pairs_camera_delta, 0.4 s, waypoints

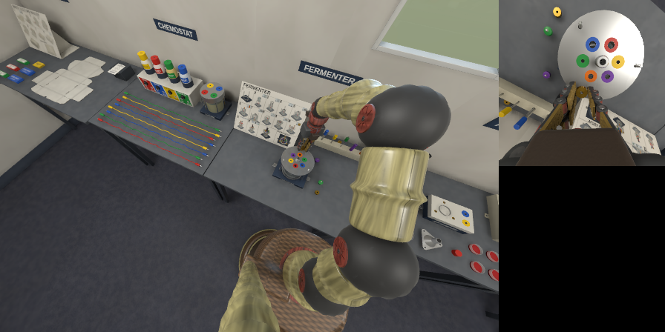R 285 -100 903, 0 45 89, -99 13 -6, 24. Base. Camera 1722, 0 -44 -90

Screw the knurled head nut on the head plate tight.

position x=+1 y=-1 z=+0 rotation rx=-0.2 ry=+0.0 rz=-0.1 grip=+15 | base forward=+0 left=+0 turn_left=+0.0
